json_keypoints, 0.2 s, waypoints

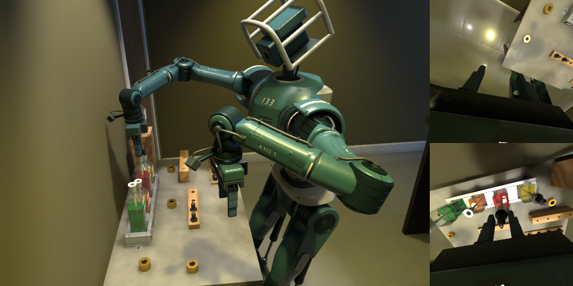R 534 -177 239, -1 0 -100, -16 -99 0, 28. L 337 344 327, 0 0 -100, 0 -100 0, 68. Base. Camera 516 990 821, -21 -87 -45, -97 25 -3
{"right": {"points": [535.0, -177.6, 358.6, 538.1, -153.2, 238.7, 530.2, -200.9, 238.6]}, "left": {"points": [336.3, 343.6, 446.8, 336.9, 299.7, 326.8, 336.8, 387.6, 326.9]}, "base": [0.0, 0.0, 0.000]}

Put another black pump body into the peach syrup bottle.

{"right": {"points": [534.2, -176.5, 378.6, 539.0, -148.3, 258.5, 529.4, -205.8, 258.8]}, "left": {"points": [336.5, 344.0, 446.6, 337.1, 300.1, 326.6, 337.0, 388.0, 326.6]}, "base": [0.0, -0.1, 0.000]}
